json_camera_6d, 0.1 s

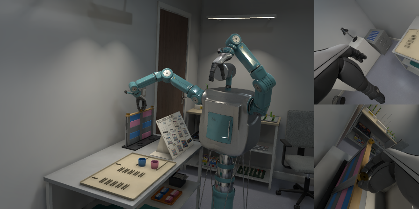R -134 39 2300, -4 98 20, 66 -12 74, 19, tips 13 30 124, 21 65 125, 4 63 125. L 320 -139 1480, -3 98 19, 71 -11 69, 96, tips 15 12 123, 21 -106 124, 4 -106 125. Base. Camera 750, 4 -98 -18
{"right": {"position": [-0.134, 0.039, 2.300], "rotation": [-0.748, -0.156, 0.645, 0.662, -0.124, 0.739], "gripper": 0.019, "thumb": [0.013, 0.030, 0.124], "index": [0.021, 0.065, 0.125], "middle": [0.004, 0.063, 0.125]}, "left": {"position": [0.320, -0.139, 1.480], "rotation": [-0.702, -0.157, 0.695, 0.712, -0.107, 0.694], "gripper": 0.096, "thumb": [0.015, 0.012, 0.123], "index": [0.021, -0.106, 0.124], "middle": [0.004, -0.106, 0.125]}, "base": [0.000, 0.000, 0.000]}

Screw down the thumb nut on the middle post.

{"right": {"position": [-0.135, 0.038, 2.301], "rotation": [-0.399, -0.183, 0.898, 0.916, -0.044, 0.398], "gripper": 0.004, "thumb": [0.019, 0.044, 0.120], "index": [0.021, 0.054, 0.122], "middle": [0.005, 0.060, 0.123]}, "left": {"position": [0.320, -0.139, 1.481], "rotation": [-0.702, -0.156, 0.695, 0.712, -0.108, 0.694], "gripper": 0.096, "thumb": [0.015, 0.012, 0.123], "index": [0.021, -0.106, 0.124], "middle": [0.004, -0.106, 0.125]}, "base": [0.000, 0.000, 0.000]}
